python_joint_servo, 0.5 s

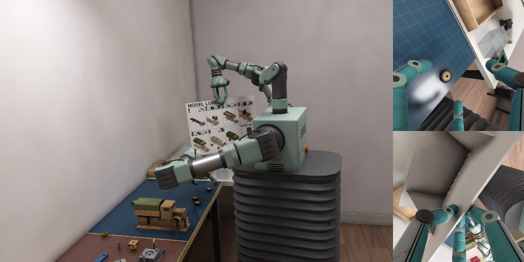R joints 142 49 -131 61 -115 154 -6, 446 -438 394, -17 20 -97, -63 73 26, 0, tips 0 -8 146, 5 5 146, -5 5 146. L joints 75 29 -91 119 -126 51 -4, 412 -79 73, 8 -71 -70, 8 -70 71, 96, tips 0 56 147, 48 -28 147, -48 -28 147. Torso joints 319. Base. Camera -261 1431 704, 41 -88 -23, -91 -41 -8
right.servo_j([2.474, 0.847, -2.282, 1.066, -2.003, 2.682, -0.110])
right.gripper.move(0.000)
right.move_thumb(0.000, -0.008, 0.146)
right.move_index(0.005, 0.005, 0.146)
right.move_middle(-0.005, 0.005, 0.146)
left.servo_j([1.307, 0.508, -1.590, 2.082, -2.205, 0.897, -0.063])
left.gripper.move(0.096)
left.move_thumb(0.000, 0.056, 0.147)
left.move_index(0.048, -0.028, 0.147)
left.move_middle(-0.048, -0.028, 0.147)
torso.move(0.319)
base.move(0.000, 0.000, 0.000)

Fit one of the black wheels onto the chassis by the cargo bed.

right.servo_j([2.478, 0.843, -2.287, 1.062, -2.003, 2.687, -0.116])
right.gripper.move(0.027)
right.move_thumb(0.000, 0.015, 0.130)
right.move_index(-0.022, -0.013, 0.121)
right.move_middle(0.021, -0.012, 0.123)
left.servo_j([1.178, 0.485, -1.587, 2.034, -2.307, 0.797, -0.051])
